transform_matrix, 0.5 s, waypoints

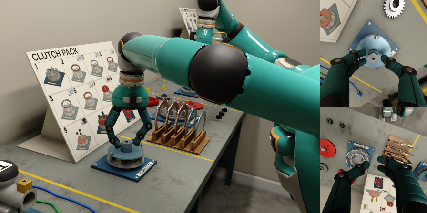R 377 -256 203, 0 0 -100, 0 100 0, 17, tips 0 -18 146, 12 16 147, -12 16 147. L 563 69 72, 0 0 -100, -95 -31 0, 32, tips 0 25 145, 12 -25 147, -12 -24 147. Base. Camera 469 811 406, 2 -95 -30, -99 -6 10
right matrix: -1.000 0.002 -0.001 0.377 0.002 1.000 -0.001 -0.256 0.001 -0.001 -1.000 0.203; gripper: 0.017; thumb: 0.000 -0.018 0.146; index: 0.012 0.016 0.147; middle: -0.012 0.016 0.147
left matrix: 0.310 -0.951 0.005 0.563 -0.951 -0.310 0.000 0.069 0.001 -0.005 -1.000 0.072; gripper: 0.032; thumb: 0.000 0.025 0.145; index: 0.012 -0.025 0.147; middle: -0.012 -0.024 0.147
base: 0.000 0.000 0.000

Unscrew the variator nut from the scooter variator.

right matrix: -1.000 0.002 -0.001 0.378 0.002 1.000 -0.001 -0.255 0.001 -0.001 -1.000 0.203; gripper: 0.018; index: 0.012 0.017 0.147; middle: -0.012 0.017 0.147
left matrix: -0.572 -0.820 0.005 0.564 -0.820 0.572 0.001 0.070 -0.004 -0.003 -1.000 0.072; gripper: 0.021; thumb: 0.000 0.018 0.145; index: 0.012 -0.018 0.146; middle: -0.012 -0.017 0.146
